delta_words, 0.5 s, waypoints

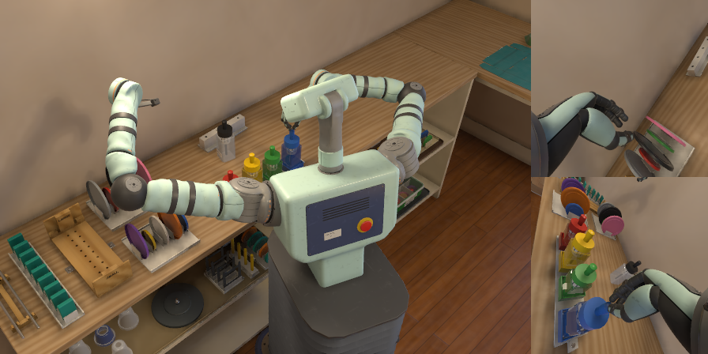R 91 1169 1517, 0 100 1, -99 0 14, 1, tips 13 33 104, 20 46 105, 5 47 105. L -407 1020 1327, 0 100 0, 49 0 -87, 16, tips 13 -25 104, 20 -54 105, 5 -54 105. Base. Camera 1361, 0 68 73, 100 0 0

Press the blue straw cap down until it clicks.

R down 12 near 1 open 2t499499501i500502501m500500501 L right 0 open 1t500500500i500500500m500500500
